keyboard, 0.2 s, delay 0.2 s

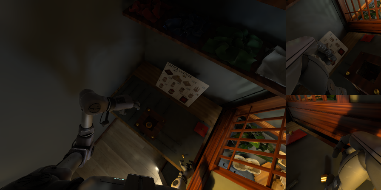R 359 965 -209, 9 71 69, 99 1 -15, 23, tips 16 20 108, 23 73 109, 5 44 74, -11 40 66, -27 38 60. L -66 556 124, 17 98 -7, -91 13 -40, 63, tips 15 -7 124, 24 -86 126, 5 -86 126, -11 -40 66, -27 -38 59. Base. Camera 1023, 0 93 36, 100 0 0

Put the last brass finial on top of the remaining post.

R> f5 w3 k1 q2 l1 x1
